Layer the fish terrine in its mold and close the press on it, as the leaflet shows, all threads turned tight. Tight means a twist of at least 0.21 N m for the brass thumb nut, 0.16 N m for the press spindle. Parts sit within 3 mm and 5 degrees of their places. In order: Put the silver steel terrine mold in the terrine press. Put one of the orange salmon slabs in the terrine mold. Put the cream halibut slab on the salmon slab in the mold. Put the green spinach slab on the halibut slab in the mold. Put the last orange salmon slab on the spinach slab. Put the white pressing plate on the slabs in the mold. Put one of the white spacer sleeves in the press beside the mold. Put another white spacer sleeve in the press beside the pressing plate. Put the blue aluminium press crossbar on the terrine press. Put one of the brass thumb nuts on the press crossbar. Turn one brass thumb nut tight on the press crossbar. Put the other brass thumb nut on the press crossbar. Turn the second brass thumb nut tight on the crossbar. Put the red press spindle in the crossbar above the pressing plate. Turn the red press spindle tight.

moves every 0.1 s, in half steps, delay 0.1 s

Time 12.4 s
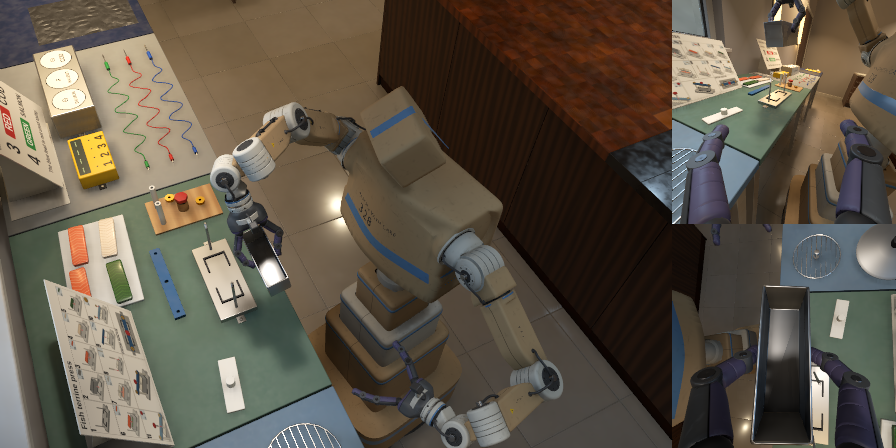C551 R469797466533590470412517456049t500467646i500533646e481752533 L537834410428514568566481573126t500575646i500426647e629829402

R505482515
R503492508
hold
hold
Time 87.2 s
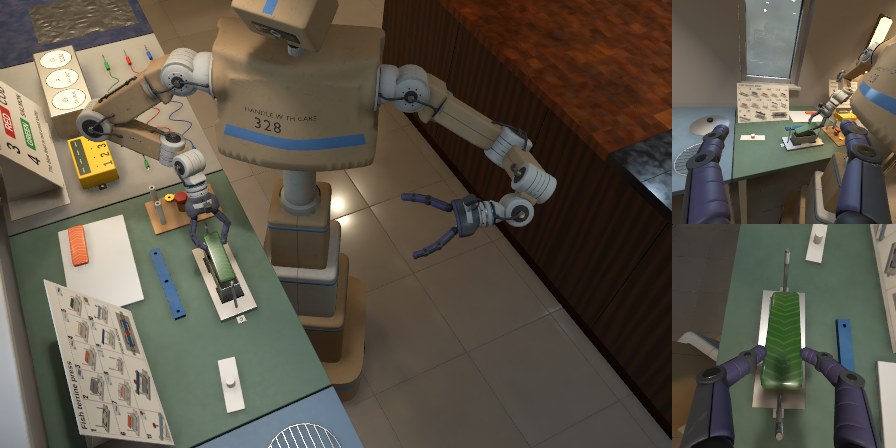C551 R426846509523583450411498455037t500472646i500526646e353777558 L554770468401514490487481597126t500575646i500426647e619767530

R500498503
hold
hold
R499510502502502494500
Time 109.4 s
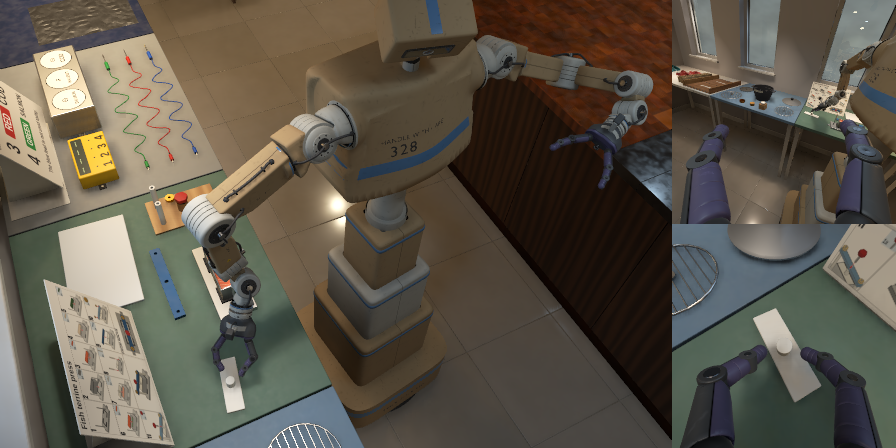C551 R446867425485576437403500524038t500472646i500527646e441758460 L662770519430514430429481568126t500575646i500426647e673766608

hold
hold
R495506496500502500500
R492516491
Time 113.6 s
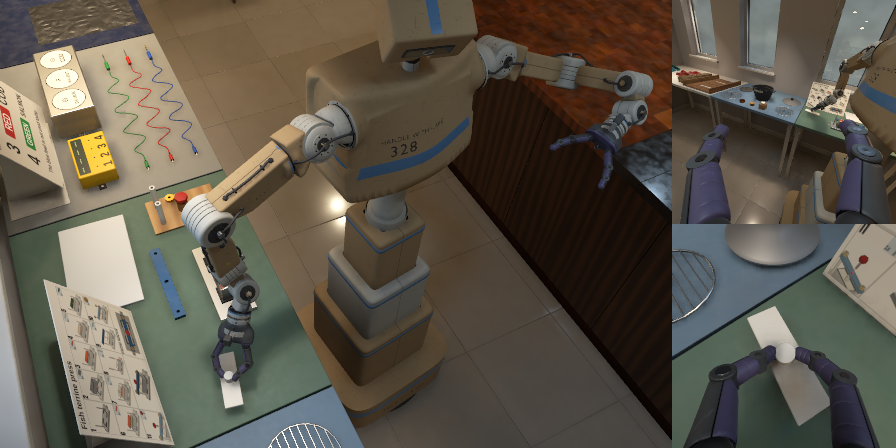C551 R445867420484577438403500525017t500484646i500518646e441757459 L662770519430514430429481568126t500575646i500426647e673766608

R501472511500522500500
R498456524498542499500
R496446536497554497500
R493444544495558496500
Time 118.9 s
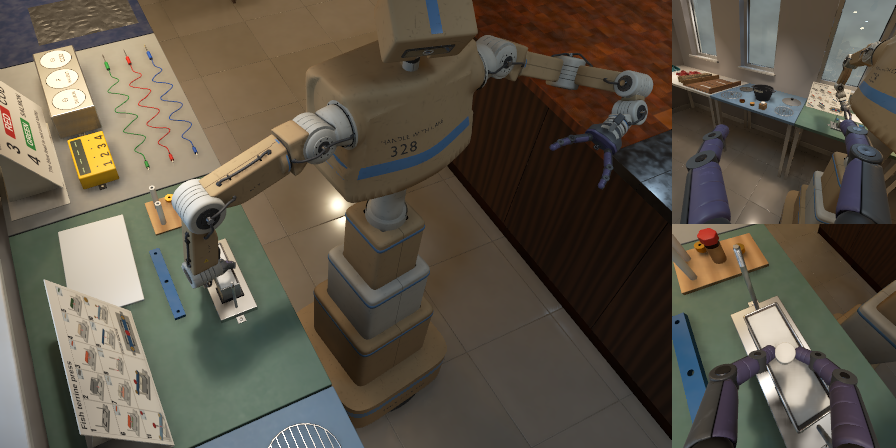C551 R430858501504576564600500493019t500483646i500519646e437748461 L662770519430514430429481568126t500575646i500426647e673766608

R500500503t500490500i500508500
Rt500490500i500508500
Rt500494500i500504500
hold
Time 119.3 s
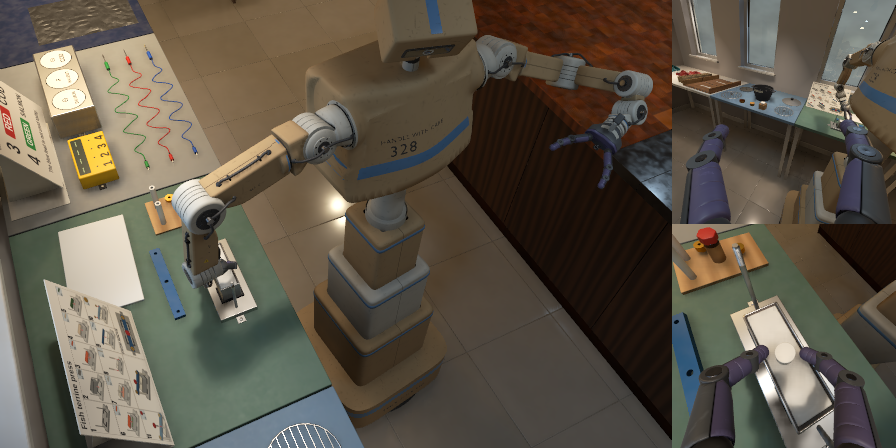C551 R430858501504576564600500493037t500473646i500527646e437748461 L662770519430514430429481568126t500575646i500426647e673766608

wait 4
R499498502
hold
hold
R498484493t500501500
R498464487500498500500t500506498i500492498
R495436485500494500500t500502500i500497500
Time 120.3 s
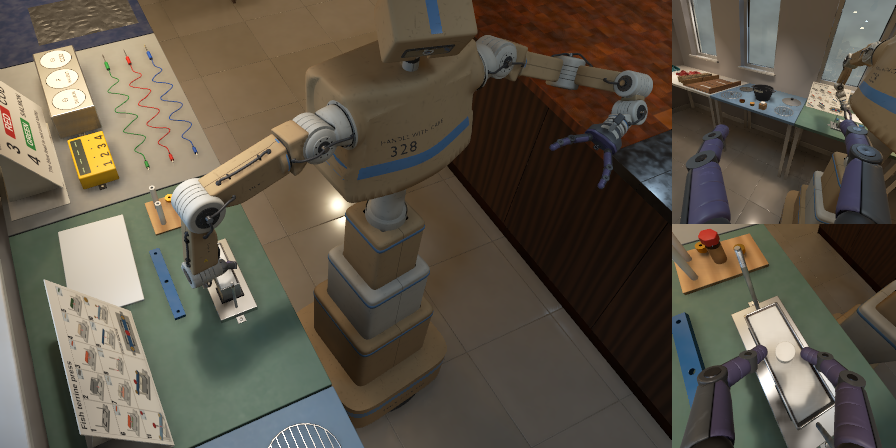C551 R430856500504576564600500494037t500473646i500527646e437748461 L662770519430514430429481568126t500575646i500426647e673766608

R490414494500490500500t500507498i500490498
R470408522501480498500t500499501i500502501
R450422555503468500500
R434446577503460500500
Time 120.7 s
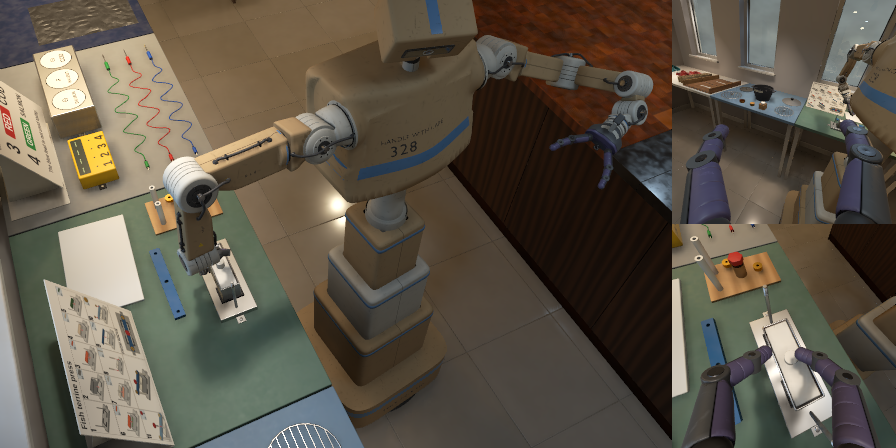C551 R425840501497576564600500505028t500477646i500521646e435733463 L662770518430514430429481568126t500575646i500426647e673766608

R424470588503458500500
R419492594503458500500
R418506596502458501500
R420516590500460500500
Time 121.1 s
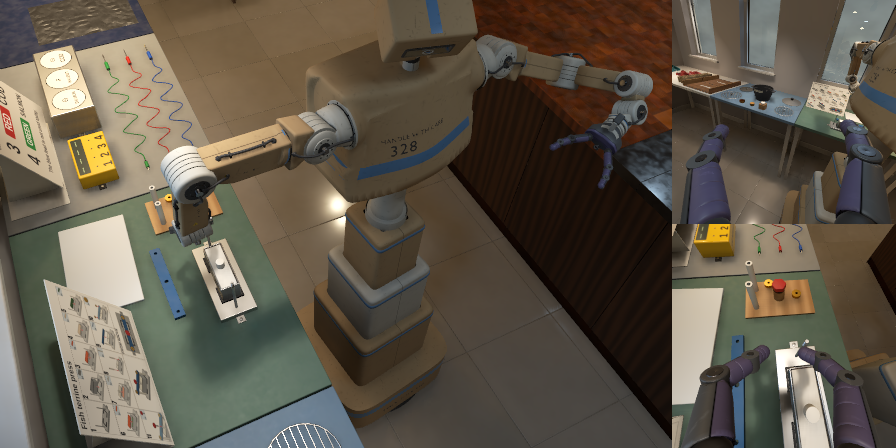C551 R410835519478575562594500534033t500475646i500525646e434728465 L662770519430514430429481568126t500575646i500426647e673766608

R420522590499462502500
R420528590499462502500
R422534588500462503500
R430536582499464502500
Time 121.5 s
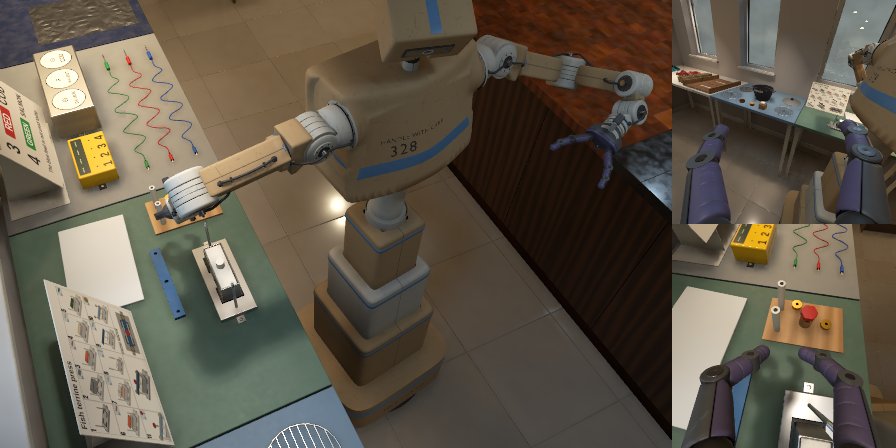C551 R393841537462575554582500558033t500475646i500525646e434742465 L662770519430514430429481568126t500575646i500426647e673766607

R440536570499470502500e495590551
R457530553500480500500e494562550
R474524533499490502500e493536539
R490514515499496502500
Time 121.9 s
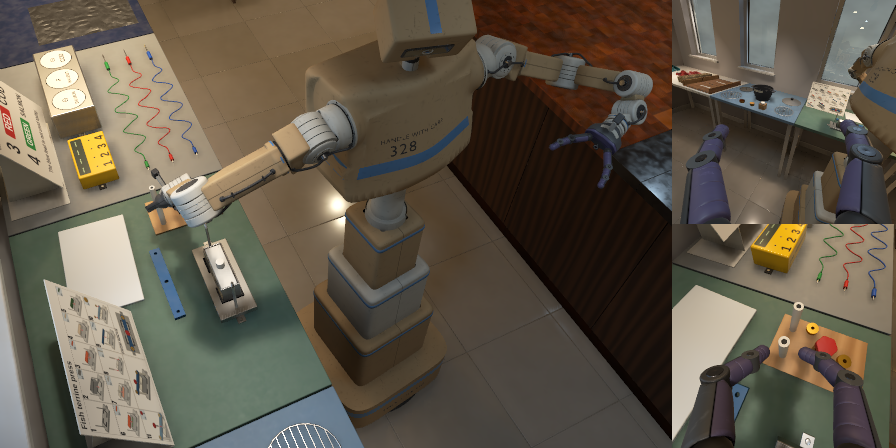C551 R382847549453574547570500571033t500475646i500525646e433760474 L662769519430514430429481568126t500575646i500426647e673766607

hold
hold
hold
hold
hold
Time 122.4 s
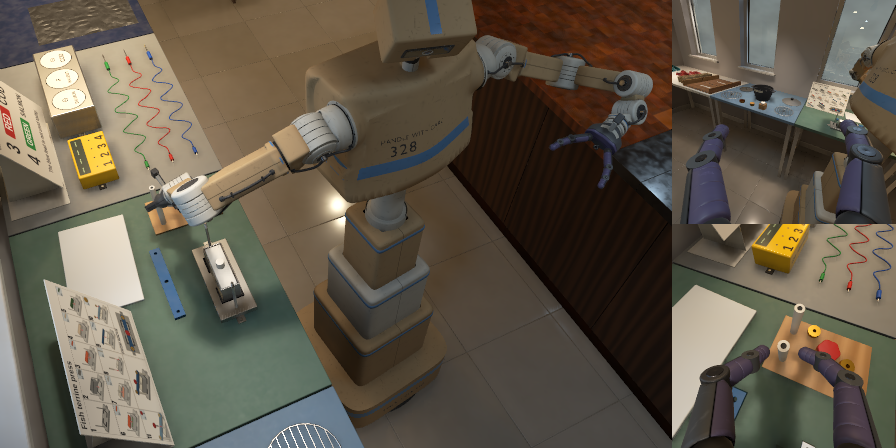C551 R381849550452574546569500572033t500475646i500525646e432762476 L662770519430514430429481568126t500575646i500426647e674767607

hold
R498500499
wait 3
R496510505
R492524506
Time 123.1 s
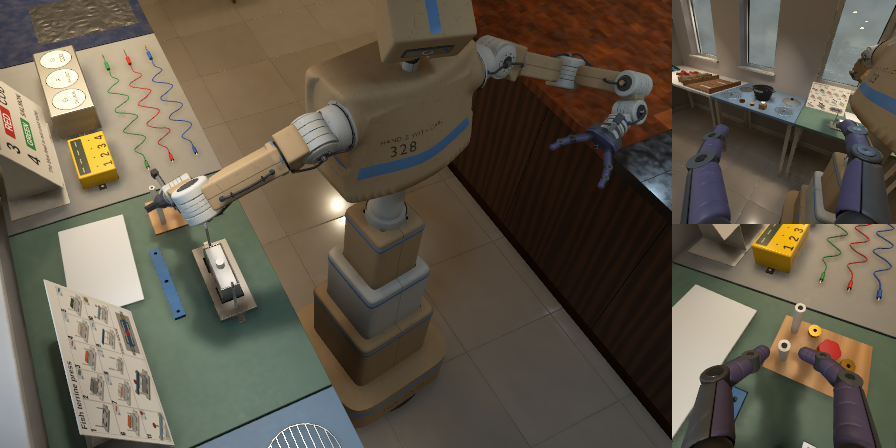C551 R381849550452574546569500572033t500475646i500525646e432762476 L662770519430514430429481568126t500575646i500426647e674767607

R489532509
R488534511
R489528509
R492524509
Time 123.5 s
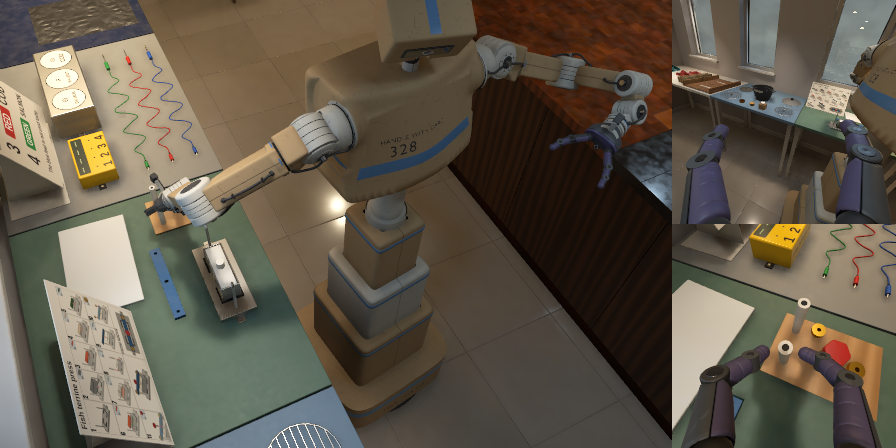C551 R379856552452574546570500572033t500475646i500525646e433767480 L662770519430514430429481568126t500575646i500426647e674767607

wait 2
R500498500
hold
Rt500506500i500495500
hold
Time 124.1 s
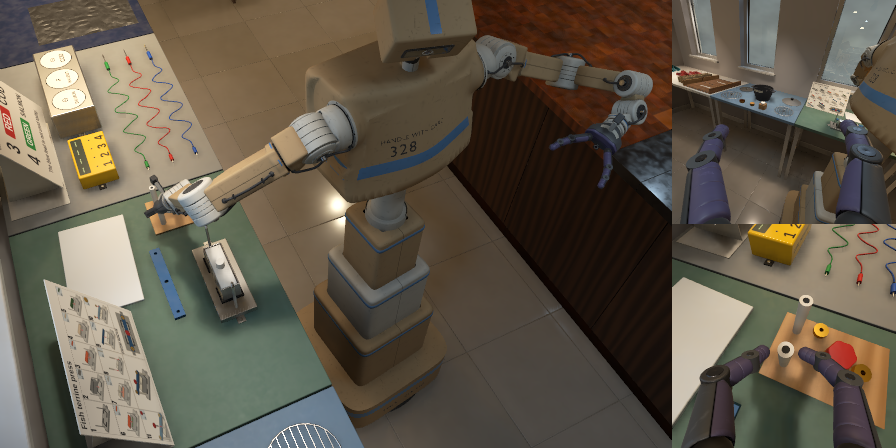C551 R378858552452574546569500572033t500475646i500525646e434770483 L662770519430514430429481568126t500575646i500426647e674767607

Rt500506500i500495500
Rt500506500i500495500
Rt500506500i500495500
Rt500506500i500495500
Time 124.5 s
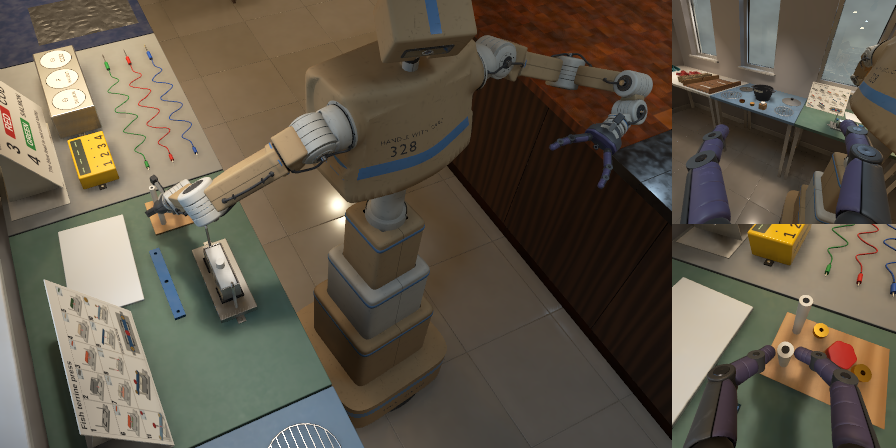C551 R378858552452574546569500572019t500483646i500519647e434770483 L662770519430514430429481568126t500575646i500426647e674767607

Rt500506500i500495500
Rt500504498i500494498
Rt500510495i500484493
Rt500515492i500475488
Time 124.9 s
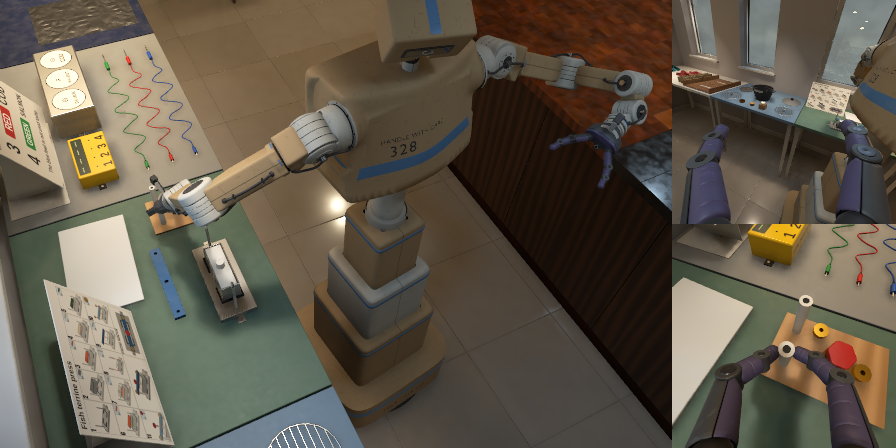C551 R378858552452574546569500572013t500487647i500517647e434770483 L662770519430514430429481568126t500575646i500426647e674767607

Rt500516492i500475488
Rt500517492i500475488
hold
hold
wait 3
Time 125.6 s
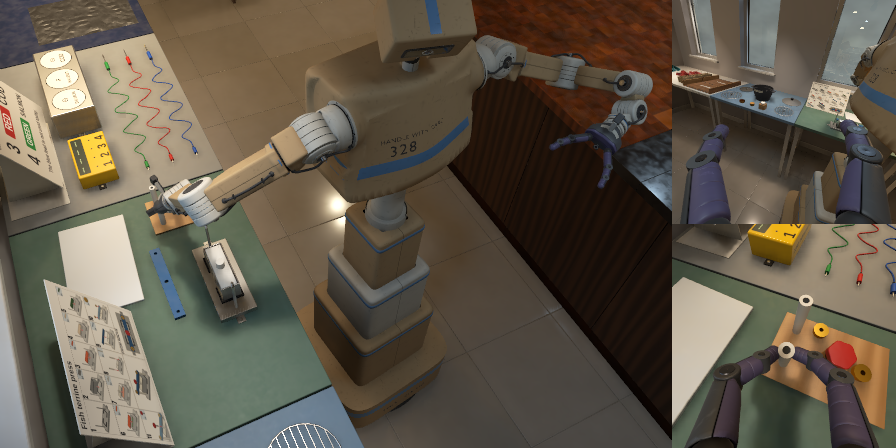C551 R378858552452574546569500572010t500488646i500515646e434770483 L662770519430514430429481568126t500575646i500426647e674767607

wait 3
R500496500
R499480502
R499464502
R499456502
R500458500501500498500
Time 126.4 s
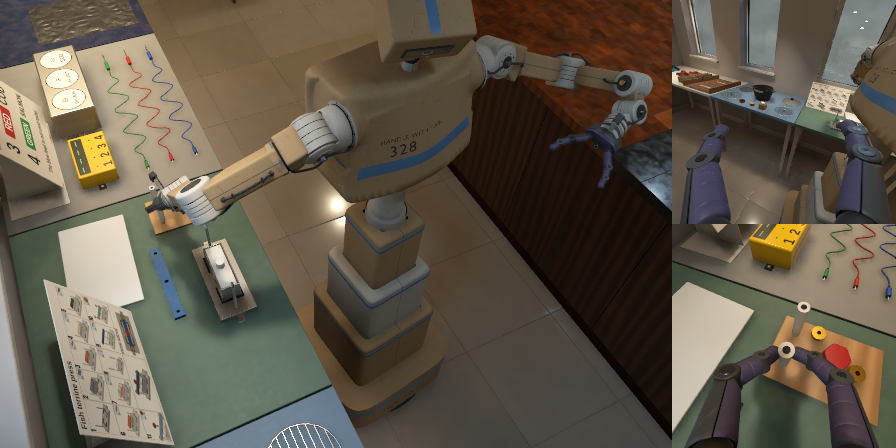C551 R378854552452574546569500572010t500488646i500515646e433768481 L662769519430514430429481568126t500575646i500426647e674767607

R499472502
hold
hold
R500498500
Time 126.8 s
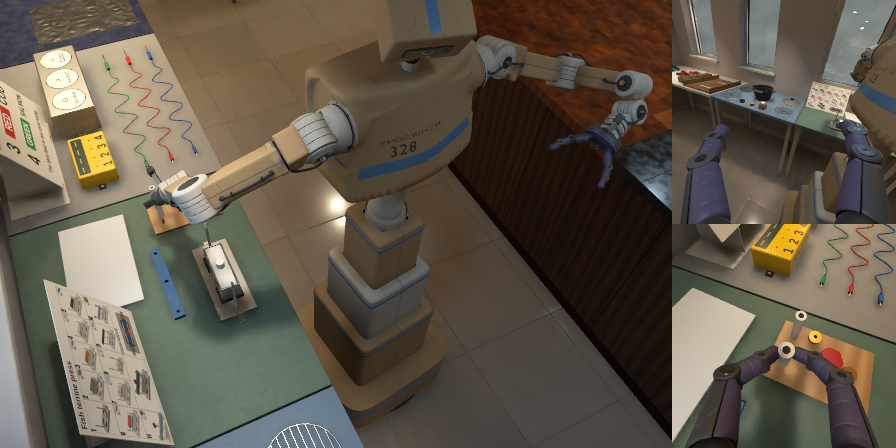C551 R378849552452574547569500572010t500488646i500515646e432764479 L662770519430514430429481568126t500575646i500426647e674767607

hold
R501498498
R507492492500510500500
R516484482500520500500
R534474458500534500500
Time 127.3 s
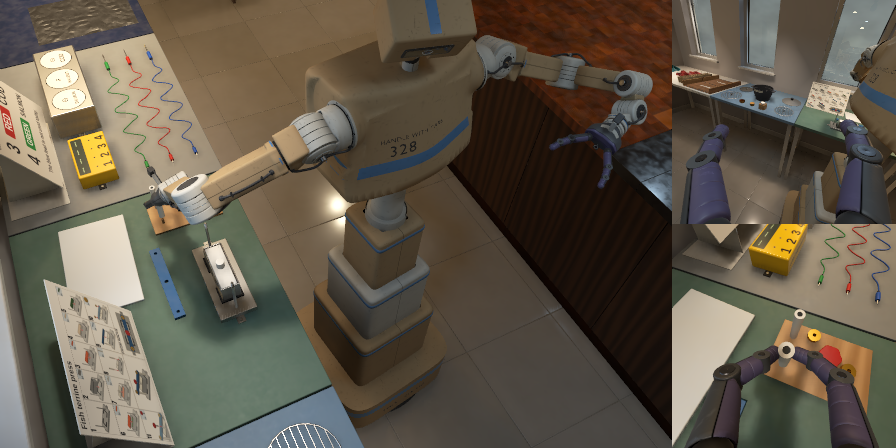C551 R379849551454574549572500569010t500488646i500515646e432763478 L662769519430514430429481568126t500575646i500426647e673767607

R553466438500544500500
R568462421500550500500
R573460415501552498500
R576460412501550498500
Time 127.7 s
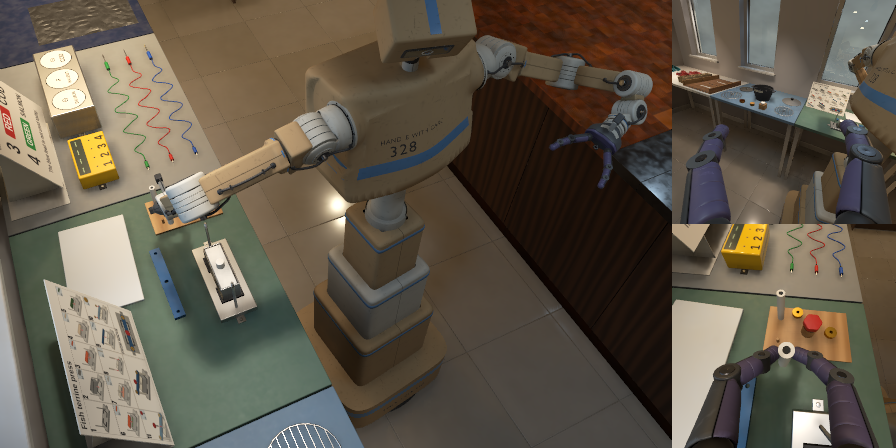C551 R390842539470574560590500545010t500488646i500515646e433750468 L662770519430514430429481568126t500575646i500426647e673767607

R576462415501550498500
R577462413501550498500
R577464413500548497500
R578464412500548497500
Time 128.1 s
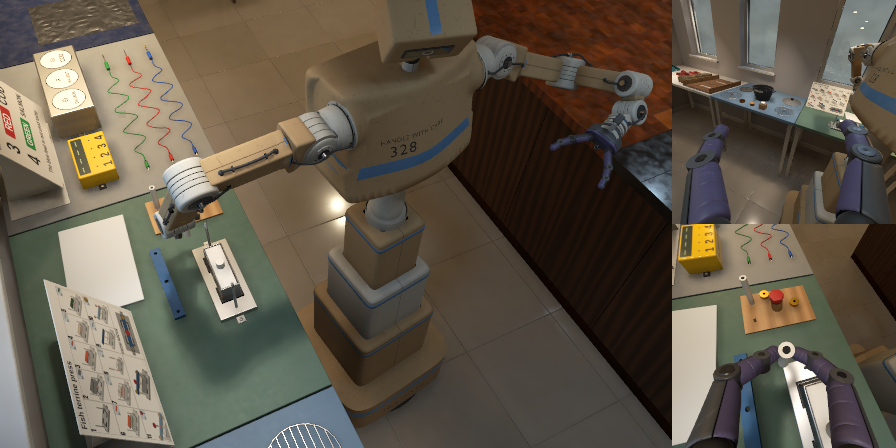C551 R406835521492574566599500512010t500488646i500515646e435733463 L662770519430514430429481568126t500575646i500426647e673767607

R577466413501548498500
R576466415501546498500
R578466412500546497500
R580468413500546497500
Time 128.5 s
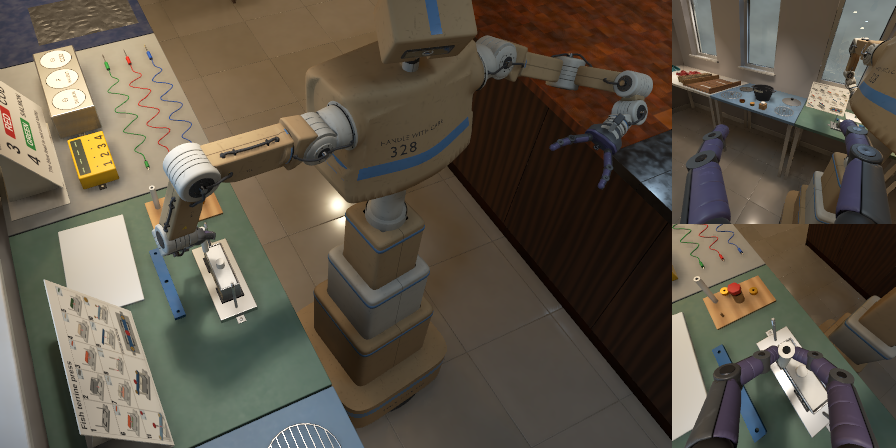C551 R423828503513575565598500480010t500488646i500515646e437723462 L662770518430514430429481568126t500575646i500426647e673767607

R576470418501546498500e497480513
R572474422501544498500
R563480430500538497500
R546488450500526497500
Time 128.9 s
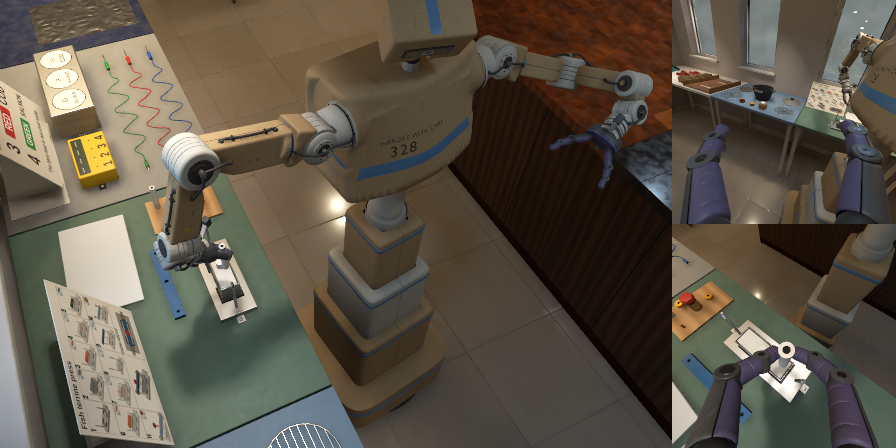C551 R437823487530575559589500455010t500488646i500515646e437717464 L662770518430514430429481568126t500575646i500426647e673766608

R530494468500516497500
R516498485
hold
hold
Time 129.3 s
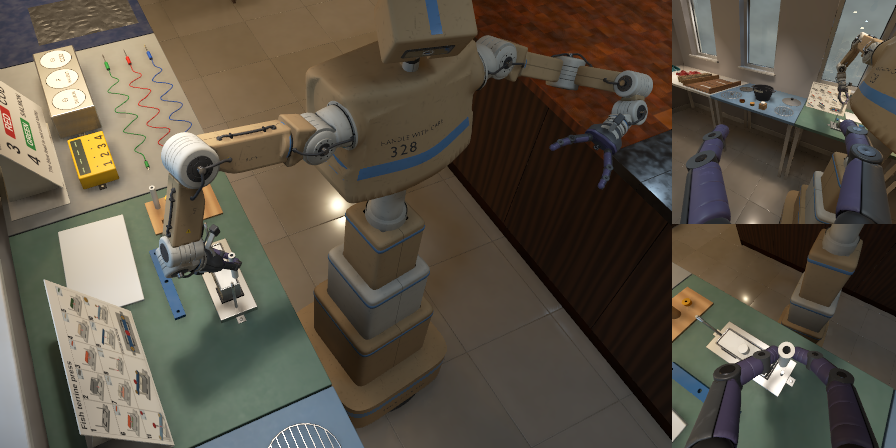C551 R444821479539574555583499444010t500488646i500515646e437717465 L662770518430514430429481568126t500575646i500426647e673766608

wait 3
R499498504
hold
Rt500516493i500474488
hold
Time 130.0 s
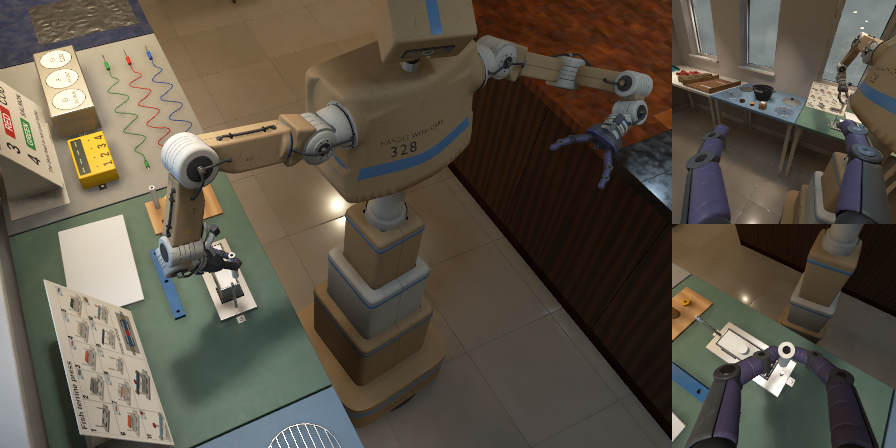C551 R444821479539574555583498444010t500488646i500515646e437717465 L662770518430514430429481568126t500575646i500426647e673766608

hold
hold
R500498503
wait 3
R495500496
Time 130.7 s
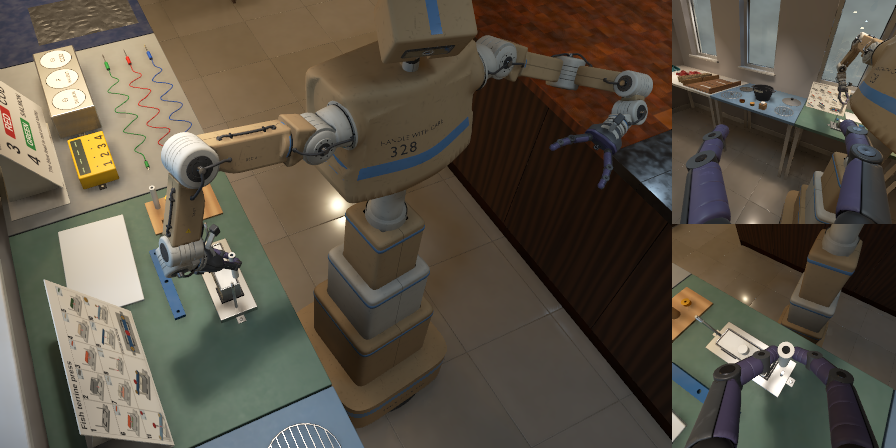C551 R444822479539574555583498444010t500488646i500515646e437717465 L662770519430514430429481568126t500575646i500426647e673766608

R492504488
R490506484500500503500
R489506485
R494508492
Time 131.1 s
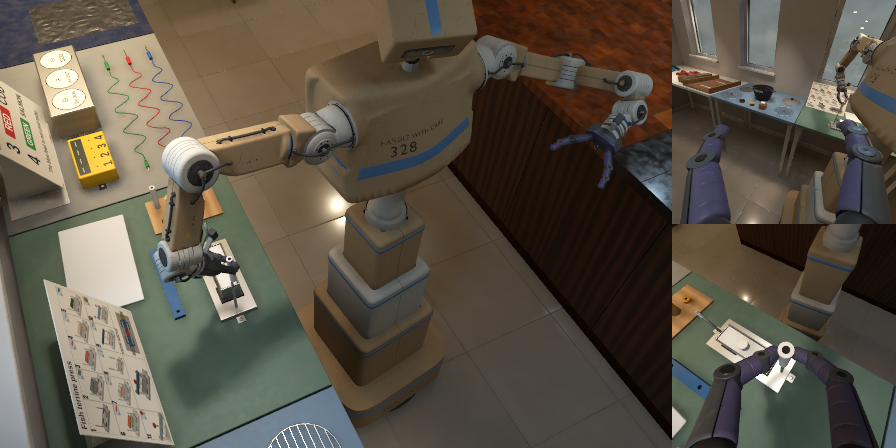C551 R443823477538574555583499444010t500488646i500515646e437719464 L662770518430514430429481568126t500575646i500426647e673766608

R496508499
R497510503
R500508503
R500506503
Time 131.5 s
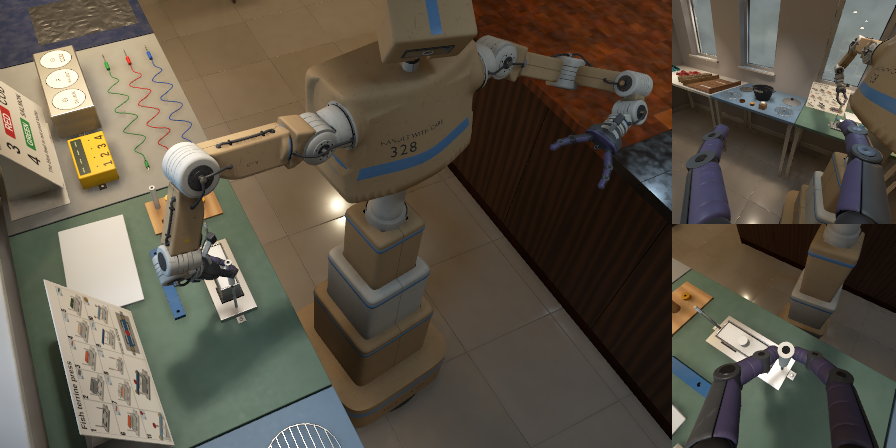C551 R442825476538574555583499444010t500488646i500515646e437722463 L662770519430514430429481568126t500575646i500426647e673766608

hold
hold
hold
R500510503
R500528503
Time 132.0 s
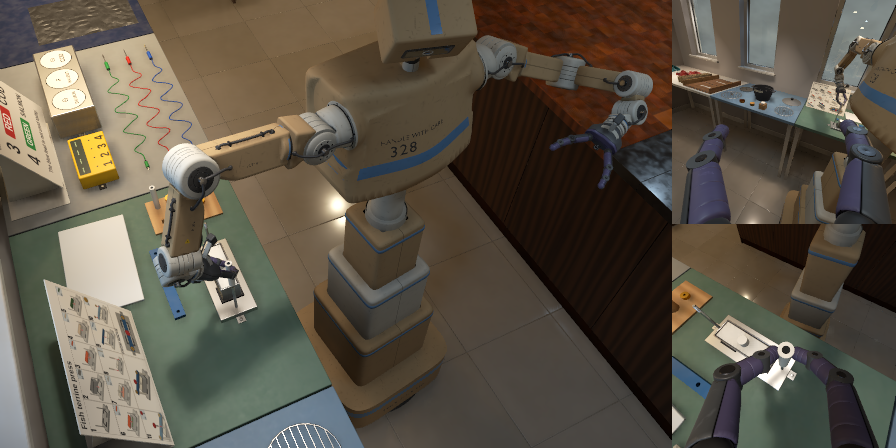C551 R442826476538575555583499444010t500488646i500515646e437723463 L662770518430514430429481568126t500575646i500426647e673766608

R500546503
R499558502
R499566502
R499566502
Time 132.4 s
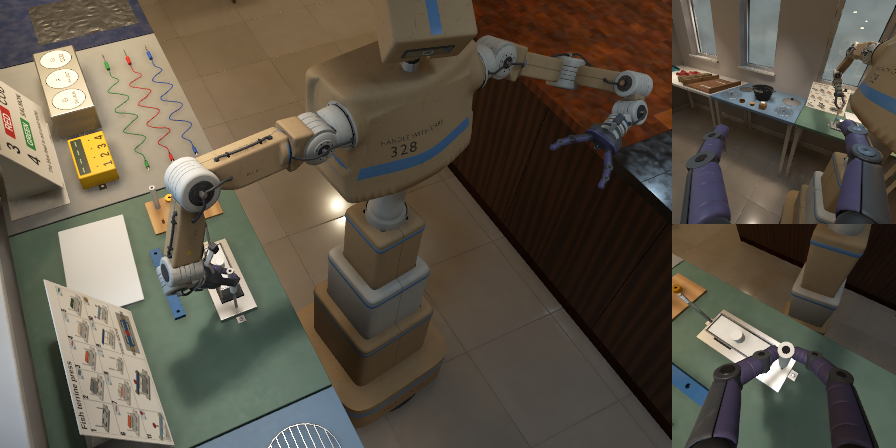C551 R442836476538574555583499444010t500488646i500515646e436731461 L662770518430514430429481568126t500575646i500426647e673766608

R500568503
R500564503
R500552500
R502540501
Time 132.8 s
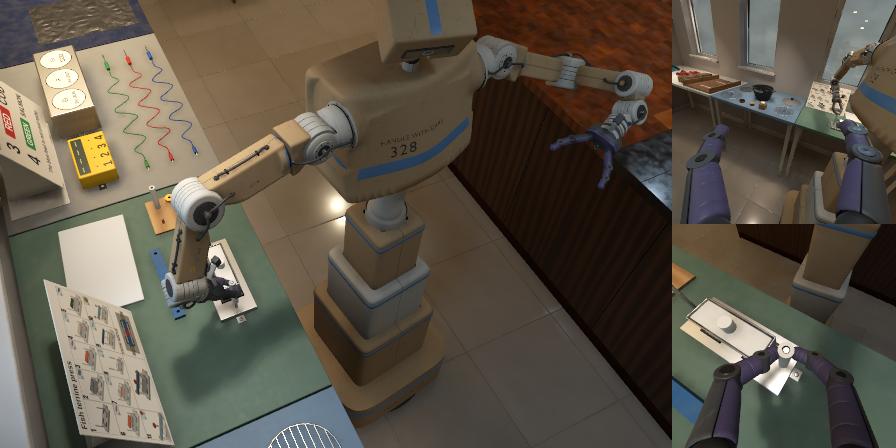C551 R442848476538574555583499444010t500488646i500515646e437745460 L662770518430514430429481568126t500575646i500426647e673766608

R500528503
R500518503
R500510503
hold
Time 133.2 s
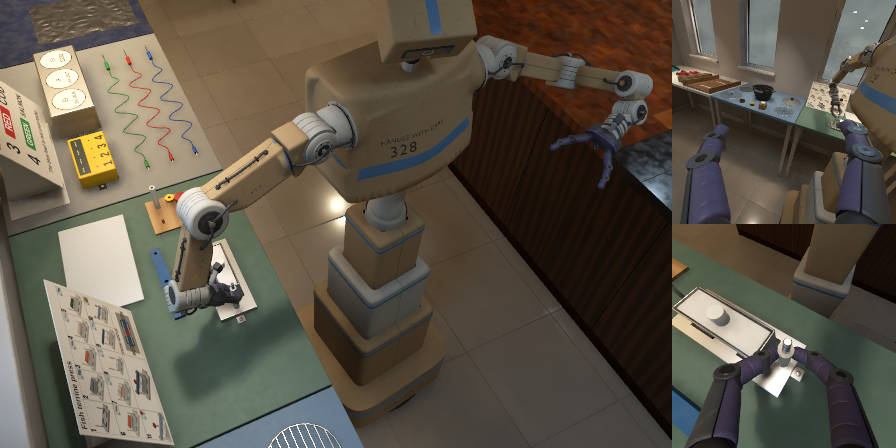C551 R442856476538574555583499444010t500488646i500515646e439753460 L662770518430514430429481568126t500575646i500426647e673766608

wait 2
Rt500509497i500487495
Rt500501500i500499500
Rt500498500i500502500
Rt500496500i500504500
Rt500488499i500510499
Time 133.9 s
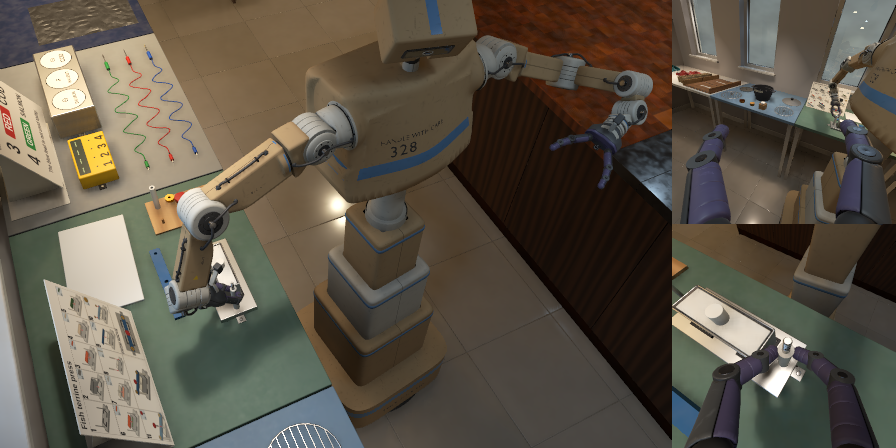C551 R442856476538575555583499444015t500486646i500517647e439753461 L662770518430514430429481568126t500575646i500426647e673766608

Ri500510500
Rt500493500i500505500
hold
Ri500499500
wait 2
R497480497
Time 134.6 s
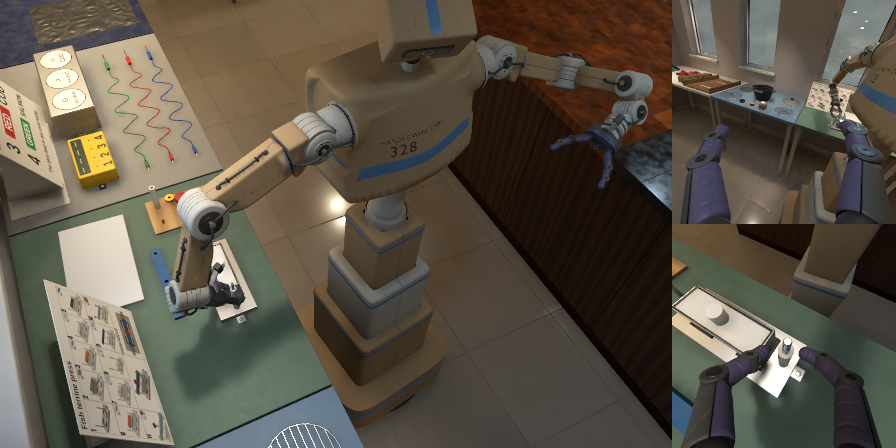C551 R442856476538574555583499444034t500474646i500525646e439754461 L662770518430514430429481568126t500575646i500426647e673766608

R494458492
R489434488
R485418493501496498500
R472418518501480498500
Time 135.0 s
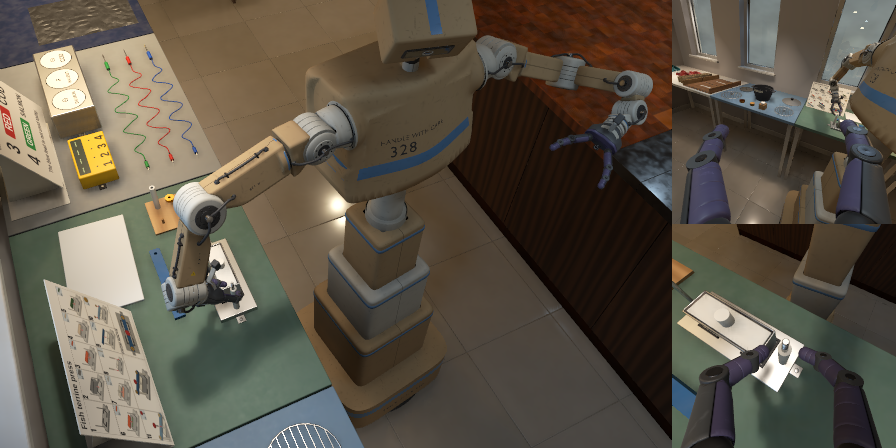C551 R441849474538575555583499444034t500474646i500525646e437747460 L662770518430514430429481568126t500575646i500426647e673766608

R458430549500462500500
R444454581500452500500
R434478599502450501500
R429494608503452500500
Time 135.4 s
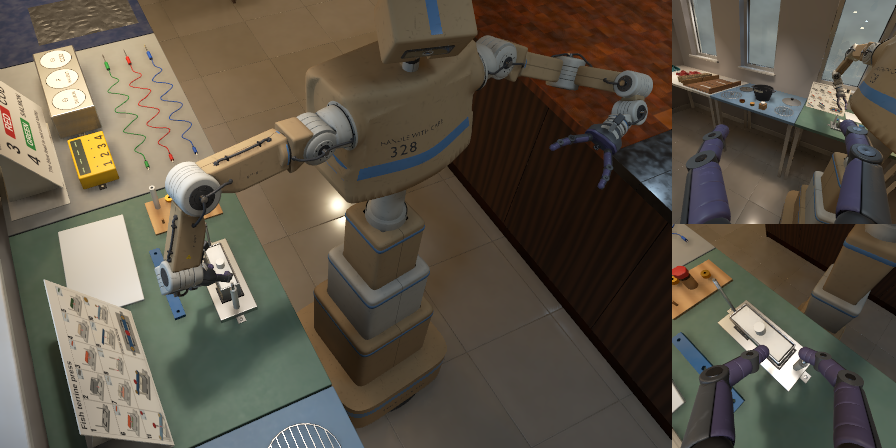C551 R434836479527575560591499459034t500475646i500525646e436732461 L662770518430514430429481568126t500575646i500426647e673766608

R426500608500454500500
R427506606500454500500
R429508605500456500500
R430510606499456502500
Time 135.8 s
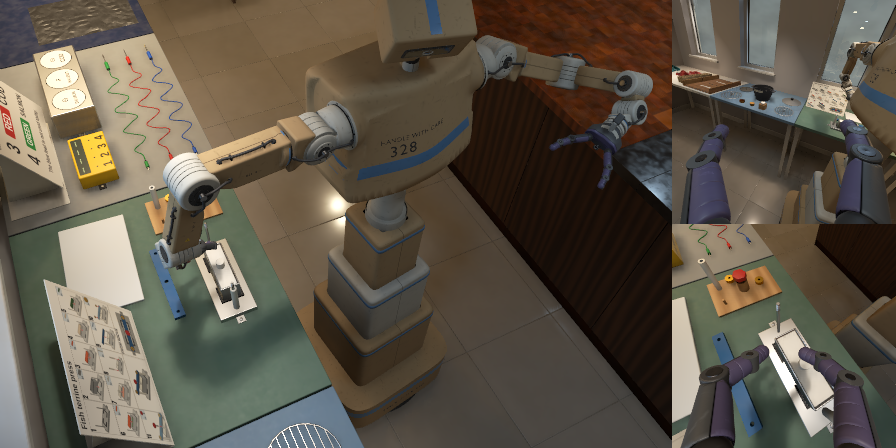C551 R417836504503574567600499496033t500475646i500525646e436730462 L662770519430514430429481568126t500575646i500426647e673766608

R430512606499458502500
R429514608499458502500
R427516606499458502500
R427516606499456502500
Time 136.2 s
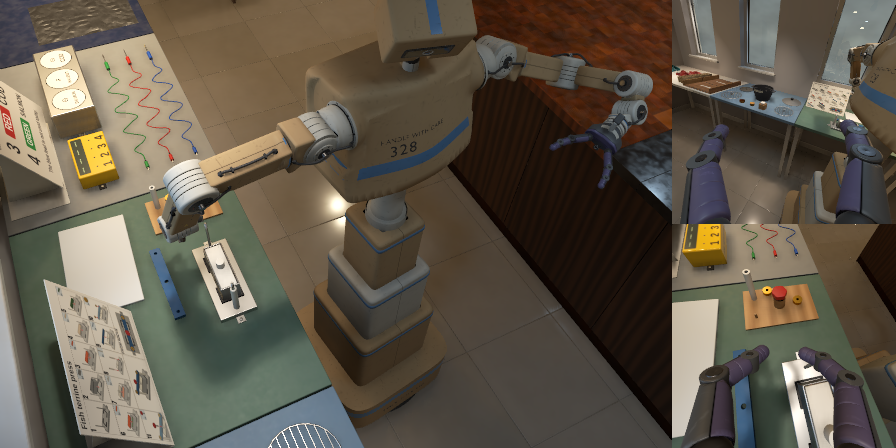C551 R402838525484574565597499525033t500475646i500525646e435736463 L662770519430514430429481568126t500575646i500426647e673766607

R427518606499458502500
R429520608499458502500
R430522606499458502500
R434524599499460502500
